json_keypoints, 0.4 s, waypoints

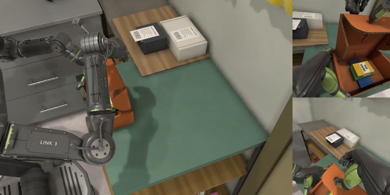R 462 61 972, -14 35 -93, 93 37 0, 42, tips 15 18 124, 21 75 125, 4 76 125, -12 76 122, -28 78 109. L 412 90 812, -5 -67 -74, -100 -3 9, 96, tips 19 36 108, 23 -128 109, 4 -126 112, -12 -124 111, -29 -118 91. Base. Camera 295 -752 1728, 22 60 -77, 93 -37 -1
{"right": {"points": [479.2, 18.9, 1083.3, 433.2, 49.2, 972.3, 491.0, 72.2, 972.1], "thumb": [15.0, 18.2, 123.6], "index": [20.9, 75.1, 125.2], "middle": [4.3, 75.6, 125.5], "ring": [-12.2, 76.2, 121.5], "little": [-27.6, 78.4, 109.4]}, "left": {"points": [418.0, 170.7, 900.1, 354.0, 88.2, 817.3, 469.4, 91.2, 806.3], "thumb": [18.9, 35.8, 107.5], "index": [23.2, -128.3, 108.6], "middle": [4.2, -126.0, 111.8], "ring": [-12.4, -123.6, 111.0], "little": [-28.6, -118.2, 91.1]}, "base": [0.0, 0.0, 0.000]}

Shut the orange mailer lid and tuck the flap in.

{"right": {"points": [446.7, 18.1, 1063.0, 406.0, 48.5, 950.2, 462.3, 70.6, 952.1], "thumb": [14.8, 19.8, 124.2], "index": [20.9, 75.0, 125.3], "middle": [4.3, 75.2, 125.5], "ring": [-12.2, 76.0, 121.5], "little": [-27.9, 78.0, 109.7]}, "left": {"points": [416.3, 168.1, 888.5, 351.5, 85.9, 806.0, 466.9, 88.7, 794.2], "thumb": [15.4, 31.3, 110.6], "index": [21.3, -124.1, 111.5], "middle": [4.5, -125.1, 112.2], "ring": [-12.4, -121.5, 112.2], "little": [-28.6, -118.5, 91.7]}}
